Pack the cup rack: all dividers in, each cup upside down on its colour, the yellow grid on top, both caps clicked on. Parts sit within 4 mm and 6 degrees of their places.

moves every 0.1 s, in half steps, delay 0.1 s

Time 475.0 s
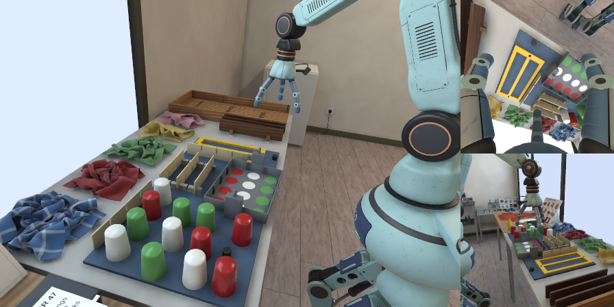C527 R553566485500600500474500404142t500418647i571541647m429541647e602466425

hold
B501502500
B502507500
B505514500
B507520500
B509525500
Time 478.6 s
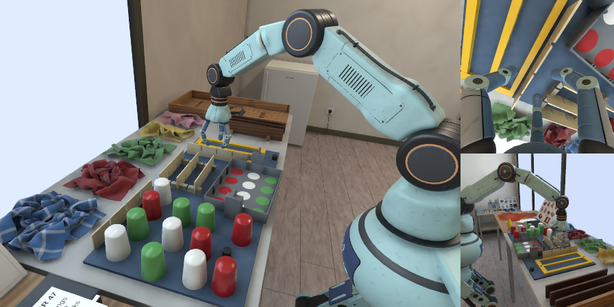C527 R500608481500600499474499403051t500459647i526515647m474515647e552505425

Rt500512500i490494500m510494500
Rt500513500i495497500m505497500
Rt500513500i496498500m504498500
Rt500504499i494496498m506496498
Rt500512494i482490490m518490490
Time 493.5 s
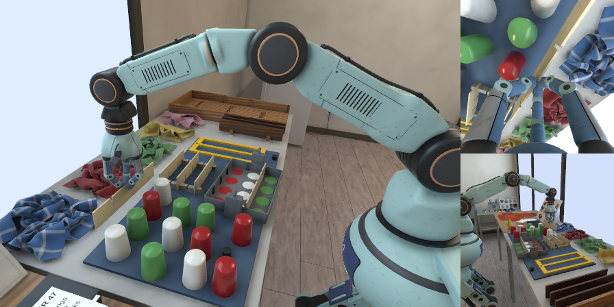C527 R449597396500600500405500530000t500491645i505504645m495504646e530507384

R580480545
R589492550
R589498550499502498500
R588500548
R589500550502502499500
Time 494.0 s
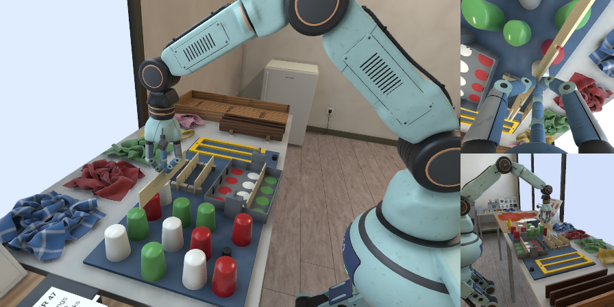C527 R473594409500600499405500531000t500491645i505504645m495504646e545488389

R589498550502502499500
R591498549
R589500550
R589502550499502498500
R588504548
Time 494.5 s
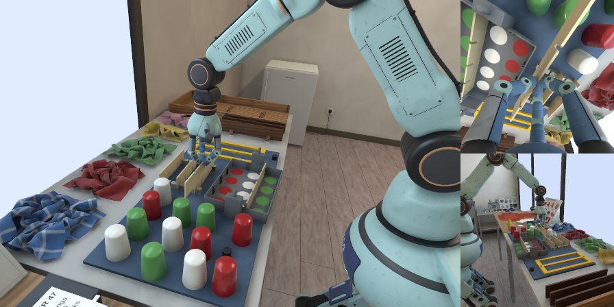C527 R498594423500600499405500532000t500491645i505504645m495504646e558478393

R589510550
R583520546
R573532540502502499500
R553538530
R528534515
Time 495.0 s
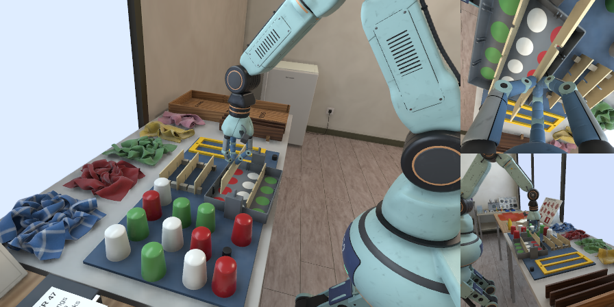C527 R519601434500600500406500533000t500491645i505504645m495504646e565475398

R509524505
hold
hold
R500500500
R501502502
R503508501502504499500
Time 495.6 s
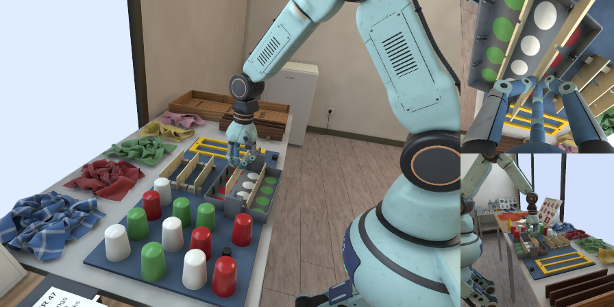C527 R520604435500600500406500533000t500491645i505504645m495504646e564476400

R502510499
R500508500
R500506500
R500508500
R500506500
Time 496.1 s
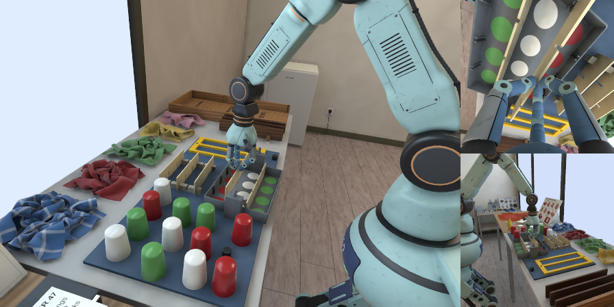C527 R520606435500600501406500535000t500491645i505504645m495504646e563477400

R496502502
hold
R502500499
R507502496
R504504498
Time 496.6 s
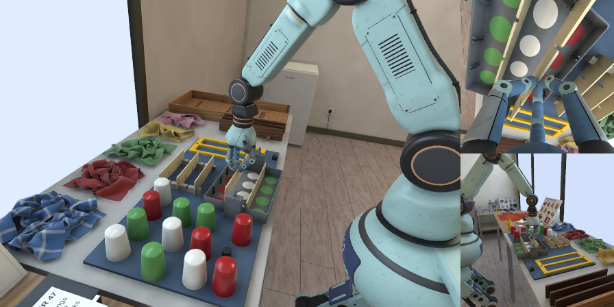C527 R520607435501600501406500535000t500491645i505504645m495504646e563477400

R498504501
hold
R498500501
hold
hold
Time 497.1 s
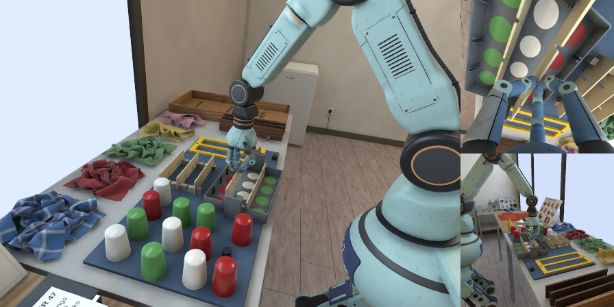C527 R520608435500600501406500535000t500491645i505504645m495504646e562478401

hold
R500506500
R500510500
R500512500
R502510499501500502500
R502510499
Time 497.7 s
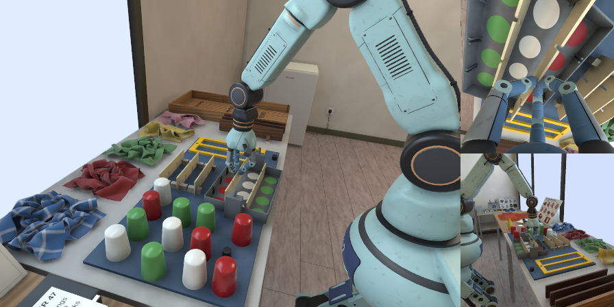C527 R520610435500600501406500535000t500491645i505504645m495504646e561479401

R500510500
R500512500
R500512500
R500510500
R500510500
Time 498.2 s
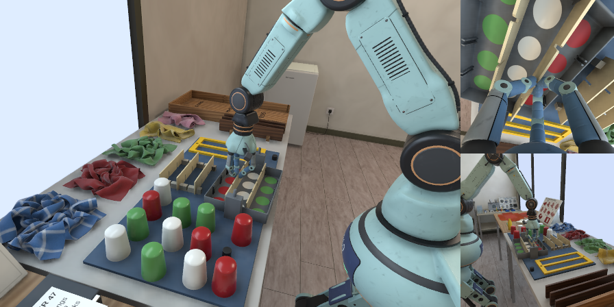C527 R520613435500600501406499535000t500491645i505504645m495504646e560480402

R500508500
R500506500t500520488i477486481m524485480
Rt500505497i494496496m506496496
R500498500t500498500i501501500m499501500
Rt500497500i503501500m497501500
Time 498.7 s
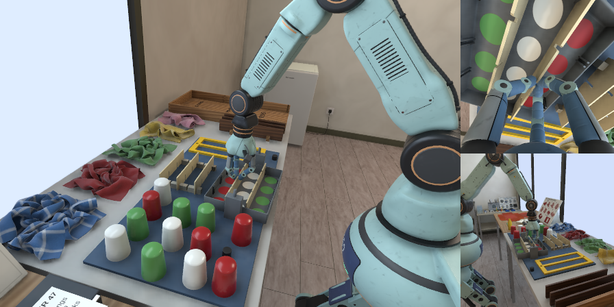C527 R520614435500600501406499535002t500489646i506505646m494505646e559481403

Rt500495500i505503500m494503500
Rt500494500i506503500m494503500
Ri505502501m494502501
Rt500499501i504501501
R500496500
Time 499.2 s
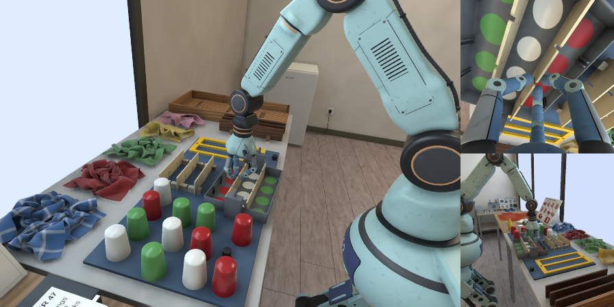C527 R520614435500600501406499535016t500482646i513508646m487508647e559481403

R500484500
R496472500
R482466504
R461468512500496500500
R433478522499494498500
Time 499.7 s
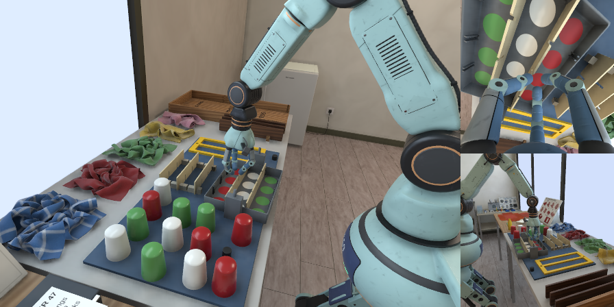C527 R516607436499600501406499534017t500483647i514508646m486508647e561479401

R412490530499492498500
R406500531498490501500
R415506527498492501500
R438512519500494500500
R465514511
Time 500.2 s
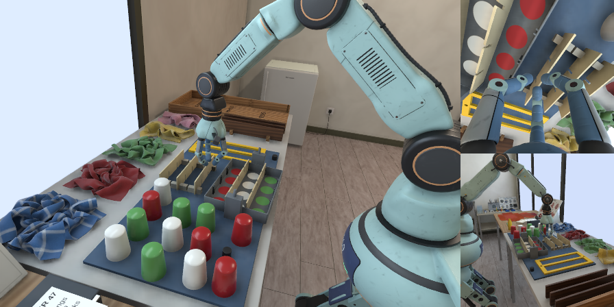C527 R494607444501600500404501527017t500483647i514508646m486508647e550491406

R487508504
R498502501
hold
hold
R500508500
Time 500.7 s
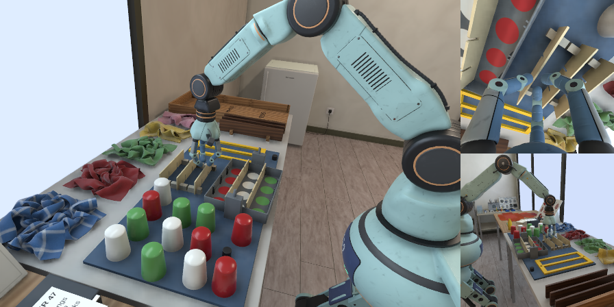C527 R492608444501600500404500526017t500483647i514508646m486508647e548492406

R500518500
R500524500
R500526500t500506500i496498500m505497500
R500520500
R500510500t500506499i496498500m505497499
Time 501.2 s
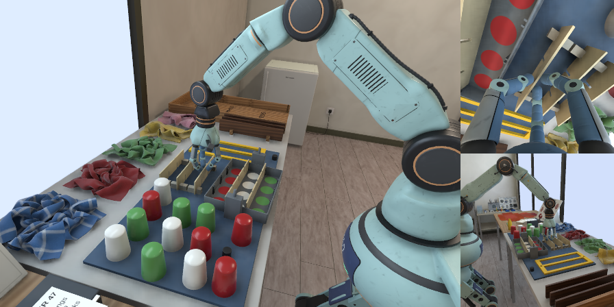C527 R492614444501600500404501526010t500488647i512507647m489506647e547495407

Ri496498500m506497499
R500502500t500500499i496497500
Ri500500499m505497500
Rt500507497i493496495m507495495
Rt500520490i479488485m521487484
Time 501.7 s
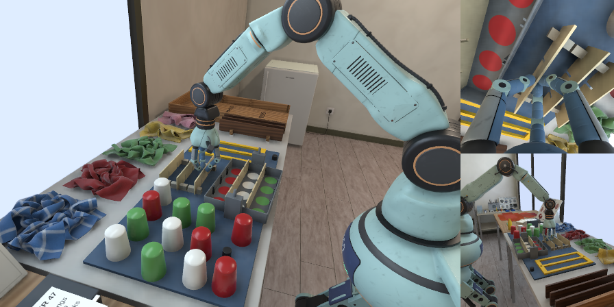C527 R492614444500600500404500526004t500488646i508505646m494505647e546496408

R500500500t500529481i468481471m532481468
R500492500t500530478i467480467m534479464
R500482500t500529479i468480469
R500474500i468480468m533479465
R501466502498498501500
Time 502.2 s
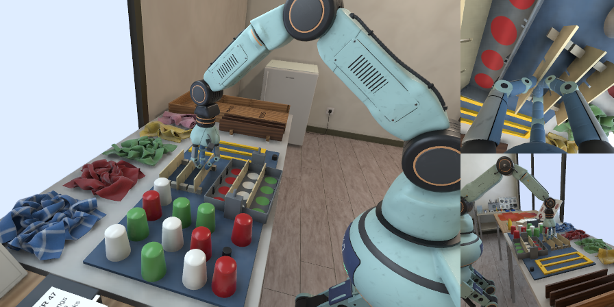C527 R492611444500600500404500526000t500491645i505505644m495505646e548494407

R510456502498490501500
R519452502500480500500
R527460500500472500500
R530474501500468500500
R532484502500466500500
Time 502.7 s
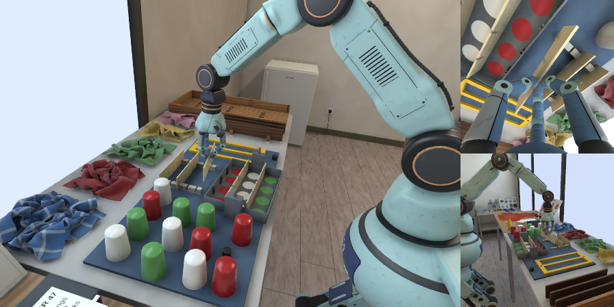C527 R497600445500600500400500507000t500491645i505505644m495505646e554486405

R534490501499466498500
R534492501499466498500
R532494502502466499500
R532494502502466499500
R532496502499466498500
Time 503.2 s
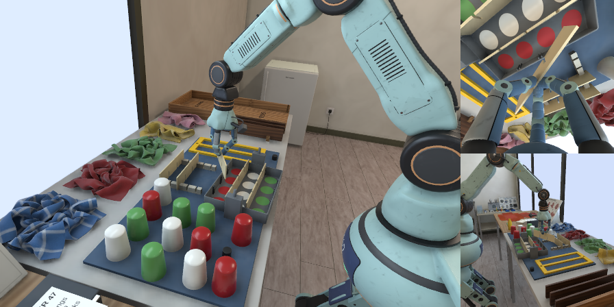C527 R507598445500600500403500474000t500491645i505505644m495505646e559481403

R532498502499466498500
R534500501500466500500
R534500501500466500500
R532498502500466500500
R532500502500466500500t500528480
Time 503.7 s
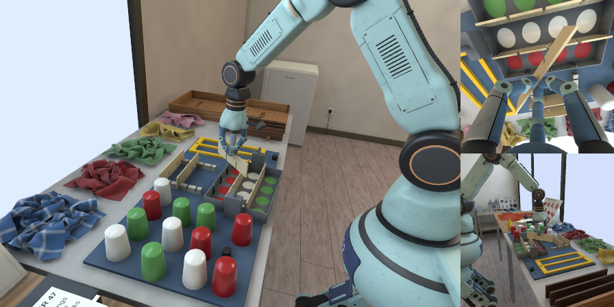C527 R516598445500600500417500444000t500491645i505505644m495505646e564478403

R532500502500466500500
R532500502499466498500
R532502502499466498500
R534502501500466500500
R532502502500466500500
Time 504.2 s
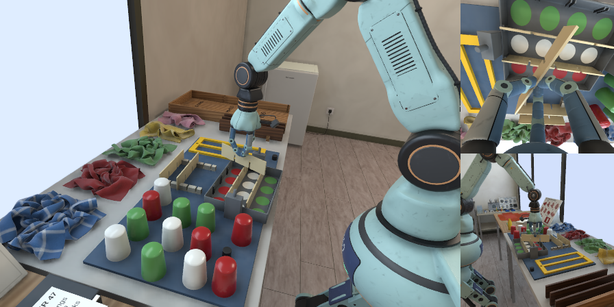C527 R525598446500600499440500420000t500491645i505505644m495505646e568475403

R534502501502466499500
R532504502502466499500
R528508502500472500500
R522510500500478500500
R512506501500488500500
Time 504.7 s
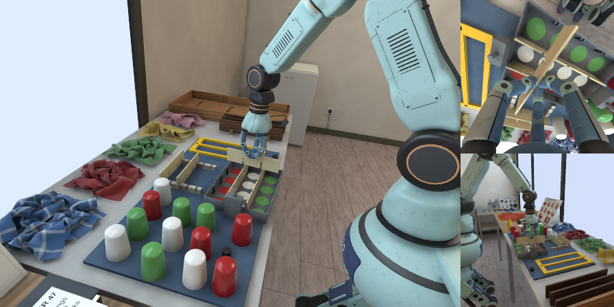C527 R533600446500600500465500406000t500491645i505505644m495505646e571473403

hold
hold
R500502500500500500500
R501506502
R501508502499500503500
R501510502
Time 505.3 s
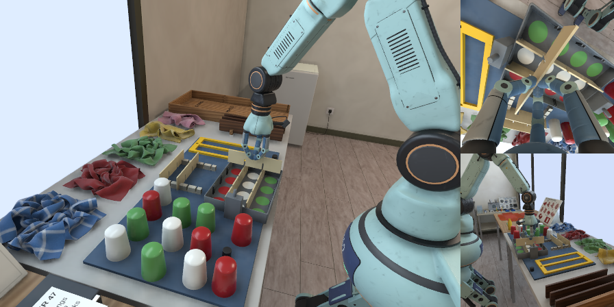C527 R533601446500600500467500406000t500491645i505505644m495505646e571474403

R501510502
R500510500
R500512500
R500512500
R500510500
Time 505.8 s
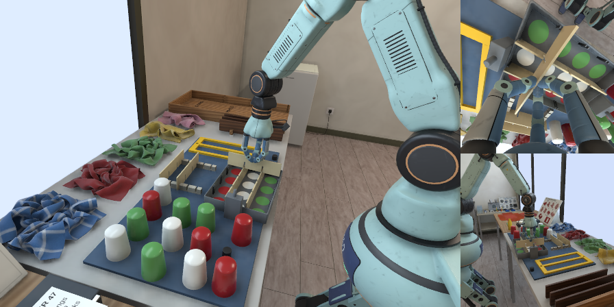C527 R533604447499600499467499406000t500491645i505505644m495505646e569475405

R500510500
R500510500
R500508500
R498504496
R497502495
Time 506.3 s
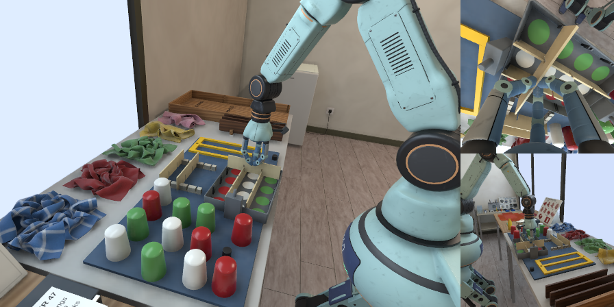C527 R533607447499600499467499406000t500491645i505505644m495505646e568476406

R500500500
R504500507
R503502505
R500504500
R499504498
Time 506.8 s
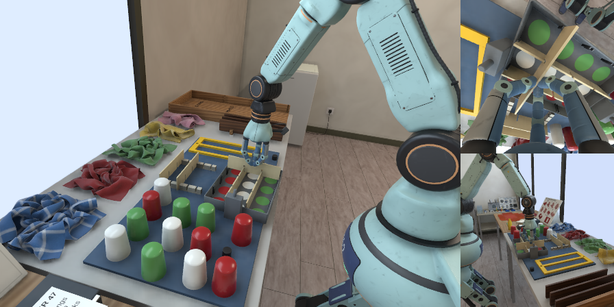C527 R534607447499600499466499406000t500491645i505505644m495505646e568476406

R499502498
hold
hold
R500500500
R500506500
R500510500
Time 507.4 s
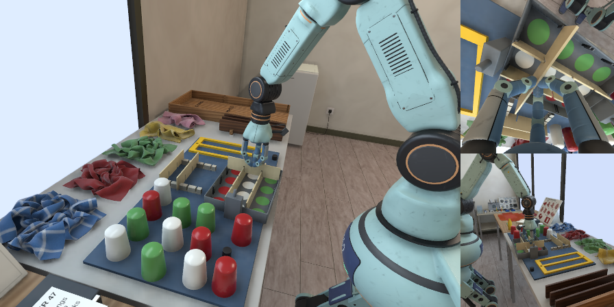C527 R533608446499600499467499406000t500491645i505505644m495505646e568477407

R500510500
R500510500
R500512500
R500512500
R500512500501500502500
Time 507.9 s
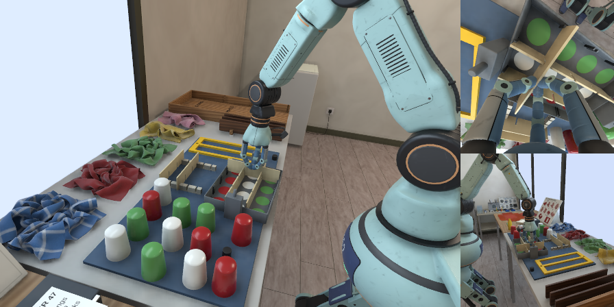C527 R533611446499600499466499406000t500491645i505505644m495505646e566478408

R500510500
R500510500
R500510500
R500508500
R500506500t500519488i477486482m524485480
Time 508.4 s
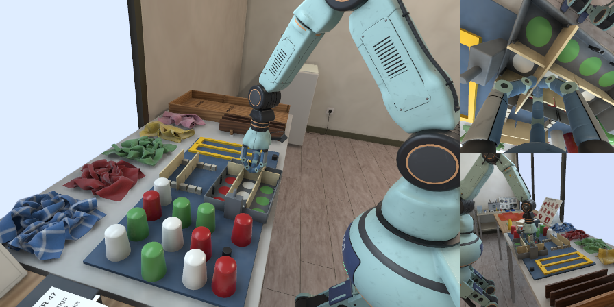C527 R533614447498600500467499406000t500491645i505505644m495505646e565480409

R500502500t500505498i494496497m506496497
Rt500499500i501501500m499501500
Rt500497500i503502500m497501500
R500500500i502501499m498501499
hold
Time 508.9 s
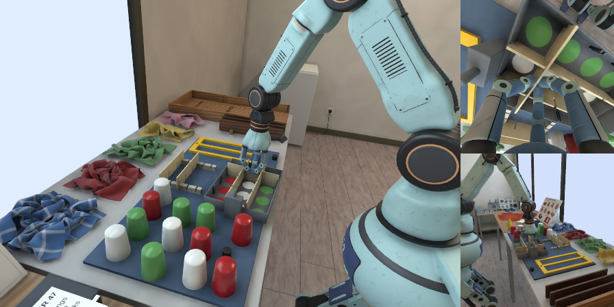C527 R533614447498600500467499406005t500488646i508507645m493506646e565480409

hold
R500486500t500497500i503501501m495502500
R498472501500502500500t500496500i504501501
R485468501500510500500t500497501i505501502m495501501
R468472503499520498500
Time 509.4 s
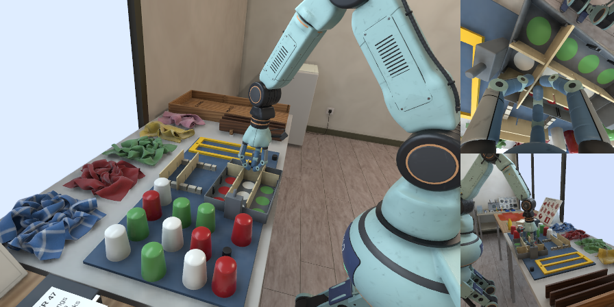C527 R532609447498600500463499407014t500484646i512508646m488508646e567478407

R453480503499528498500
R444488503500532500500m499500500
R442494504500534500500
R444496503500534500500
R445496505500534500500
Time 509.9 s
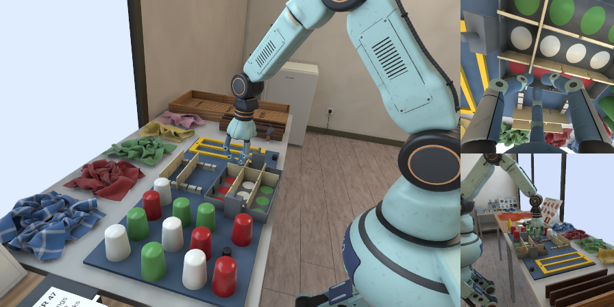C527 R517606448499600500437500422016t500484647i513508647m486508646e561481407

R445498505500534500500
R444500503500536500500
R444500503500536500500
R445500505500534500500
R444500503501534502500
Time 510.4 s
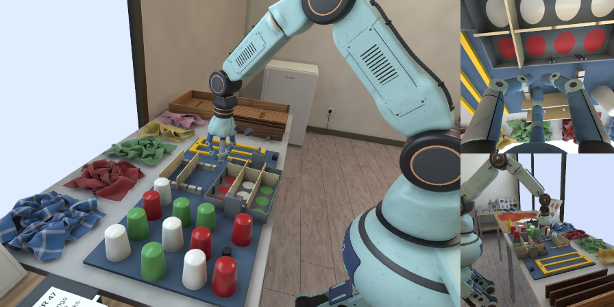C527 R502606449500600500415501447016t500484647i513508647m486508646e554488408

R442500504501534502500
R444500503498534501500
R445500505498534501500
R445500505500534500500
R444502503500534500500
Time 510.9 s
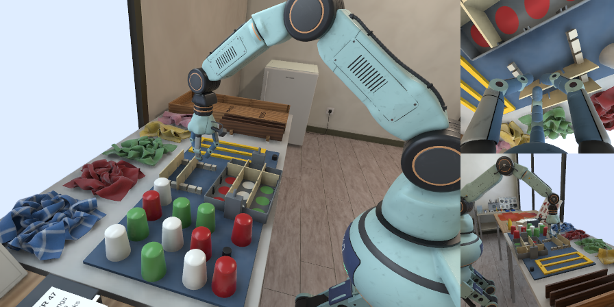C527 R486606450501600500403501478016t500484647i513508647m486508646e546497409

R444502503501534502500
R445502505501534502500
R445502505500534500500
R445504505500534500500
R446508504501532502500
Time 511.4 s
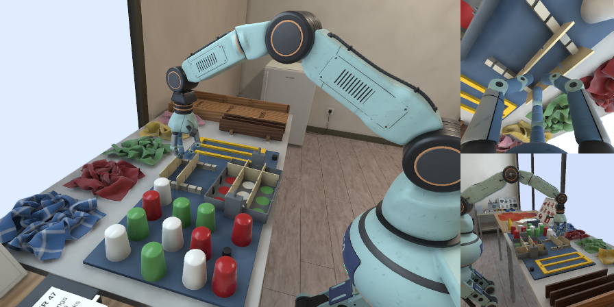C527 R471606452501600500401501511016t500484647i513508647m486508646e538510411

R456510502501528502500
R467510501498520501500
R483506502498510501500
R495504503
hold
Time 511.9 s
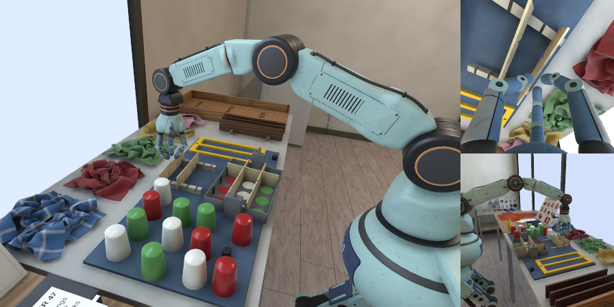C527 R463608452501600499403501526016t500484647i513508647m486508646e534519412

hold
R500508500
R498518501
R498524501
R500524500t500506500i496498500m504498500
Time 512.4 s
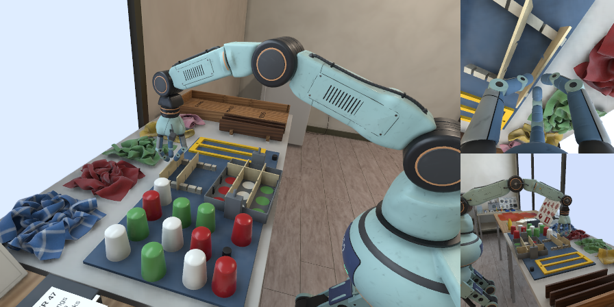C527 R463612452501600499403501526016t500484647i513508647m486508646e534521412

R500518500
R500510500t500506500i496497500m504498500
R500504500t500504500i496497500m504497500
Rt500500499i495497500m502498500
R500504500t500500499i495496499m500500499
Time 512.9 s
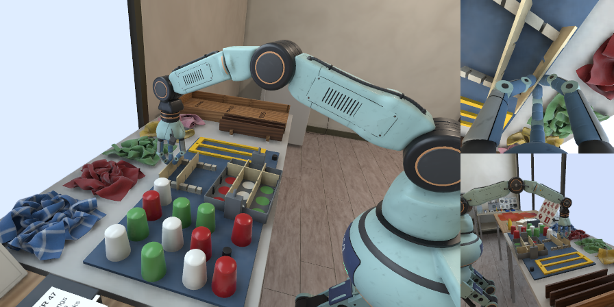C527 R463614452500600499403500526006t500489648i509506648m490506647e534522412

Rt500504499i497498499m502498499
Rt500516493i484490489m516490490
R500500500t500526484i472483475m529483477
R500494500t500532476i465478462m535479465
R500484500i466478464m533479466
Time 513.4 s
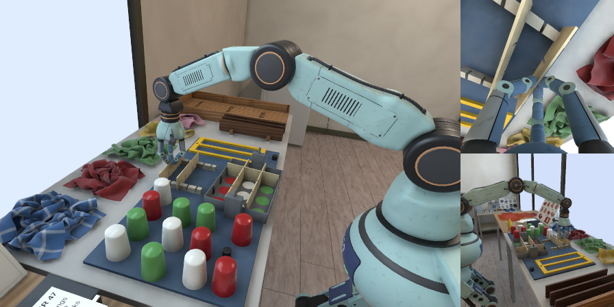C527 R463614452501600499403501526000t500492646i505505646m494505645e534522412

R500474500i467478465m532479467
R500464500t500530478
R512452496500492500500
R528446493500482500500
R541454489500474500500
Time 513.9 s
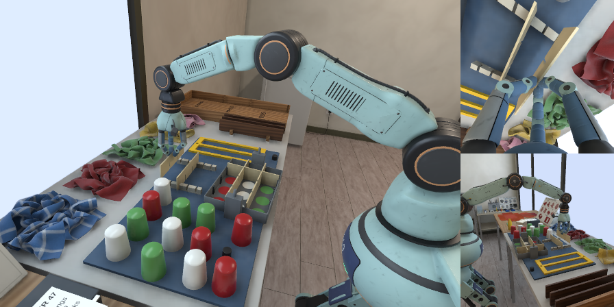C527 R466603451500600499402500519000t500492646i505505646m494505645e537513410

R550468484500468500500
R553480481500464500500
R552486483500464500500
R552490483501466497500i468477466
R552494483501466497500
